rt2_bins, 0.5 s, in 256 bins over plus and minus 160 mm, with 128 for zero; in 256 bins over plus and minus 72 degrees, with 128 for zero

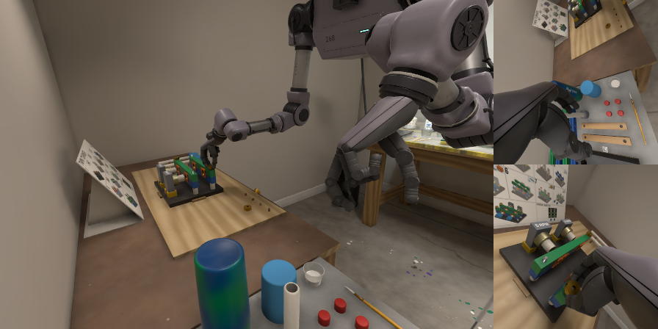R 403 -398 143, 0 1 -100, 28 -96 -1, 21, tips 15 28 124, 22 66 125, 5 64 125, -12 43 56, -28 40 51. L 449 343 298, 4 38 -93, -52 80 30, 65, tips 15 -7 125, 24 -86 125, 5 -87 125, -11 -40 66, -27 -37 60. Base. Camera 772 510 466, -49 -81 -32, -84 53 -5

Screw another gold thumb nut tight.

0 128 128 128 127 128 47 235 127 118 131 129 133 129 128 132 129 128 128 128 128 128 128 128 128 128 128 128 128 83 128 128 128 128 128 128 128 128 128 128 128 128 128 128 128 128 128 128
